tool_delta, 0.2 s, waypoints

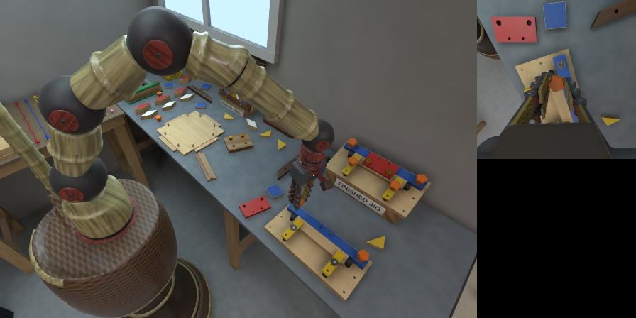R 197 692 494, 0 100 1, 89 -1 46, 29. Base. Camera 820, -1 71 70, 100 1 0

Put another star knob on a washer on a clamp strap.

R447499500500499481490 B500500500
